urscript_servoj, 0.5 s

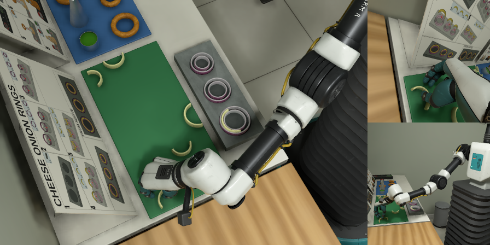R joints 46 -8 36 -41 -68 73, 644 -231 837, 0 0 -100, 54 -84 0, 16, tips 15 31 124, 24 62 125, 6 62 125, -10 40 66, -21 39 59. Torso joints 388. Base. Camera 863 93 2065, -28 -31 -91, -75 66 1
servoj([0.8114, -0.1367, 0.6273, -0.7167, -1.1842, 1.2796])
rq_move(212)
set_thumb([0.015, 0.031, 0.124])
set_index([0.024, 0.062, 0.125])
set_middle([0.006, 0.062, 0.125])
set_ring([-0.010, 0.040, 0.066])
set_little([-0.021, 0.039, 0.059])
set_torso([0.388])
set_base([0.000, 0.000, 0.0000])

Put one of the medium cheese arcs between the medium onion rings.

servoj([0.8179, -0.1334, 0.5763, -0.7263, -1.1488, 1.3113])
rq_move(255)
set_thumb([0.015, 0.040, 0.124])
set_index([0.024, 0.054, 0.125])
set_middle([0.006, 0.052, 0.125])
set_base([0.000, 0.000, 0.0001])
